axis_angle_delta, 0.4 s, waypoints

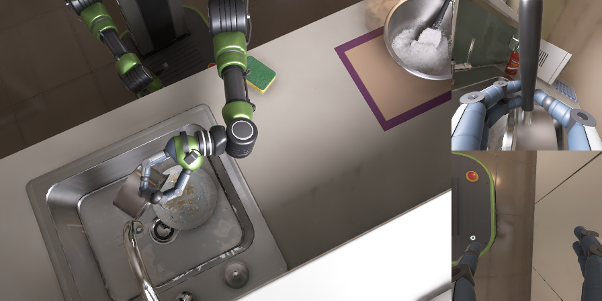R 298 -131 566, 28 36 -89, 95 5 32, 126, tips 0 -75 146, 12 74 147, -12 74 147. L 706 -316 1081, 30 -95 -9, -89 -31 35, 12, tips 0 16 144, 12 -14 144, -12 -11 143. Camera 899 -234 1933, -21 12 -97, 51 86 0

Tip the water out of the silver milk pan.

right position: 0.0 0.0 0.0; rotation: -0.98 -0.19 0.00 0.1; index: 0.0 0.0 0.0; middle: 0.0 0.0 0.0
left position: 1.0 0.8 0.2; rotation: -0.35 0.93 0.10 6.5; gripper: 0.0; thumb: 0.0 -2.2 -1.0; index: 0.0 1.6 -0.7; middle: 0.0 1.7 -0.8
